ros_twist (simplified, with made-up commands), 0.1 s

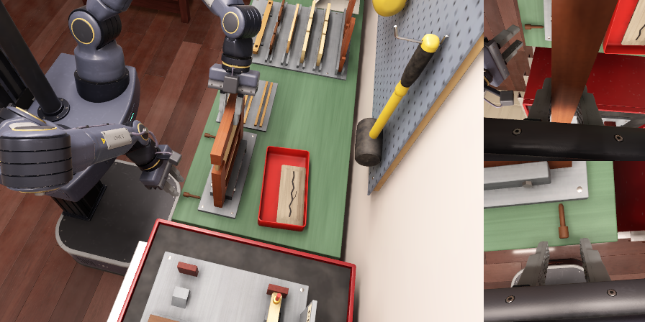R 382 -123 55, 39 2 -92, 1 -100 -2, 36. L 507 -14 263, 1 -50 -87, 100 1 0, 24. Base. Camera 650 -565 972, -10 52 -85, 97 23 3

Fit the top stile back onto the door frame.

right_twist: {linear: {x: 0.004, y: 0.003, z: -0.006}, angular: {x: -0.02, y: -0.03, z: 0.00}}
right_gripper: {position: 0.036}
left_twist: {linear: {x: 0.001, y: -0.001, z: -0.006}, angular: {x: 0.00, y: 0.00, z: 0.00}}
left_gripper: {position: 0.000}
cmd_vel: {linear: {x: 0.000, y: 0.000}, angular: {z: 0.00}}
